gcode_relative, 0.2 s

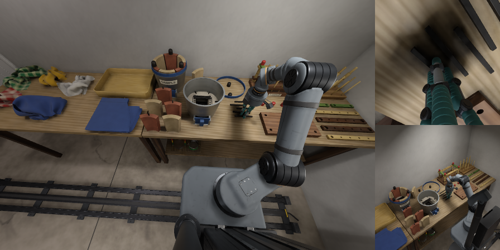R 532 -171 18, 1 -1 -100, 100 0 1, 16. Base. Camera 10 173 676, 54 3 -84, 6 -100 0

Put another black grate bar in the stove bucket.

G91 G1 X0.1 Y0.0 Z12.2 A0.0 B0.0 C0.0 S0.0
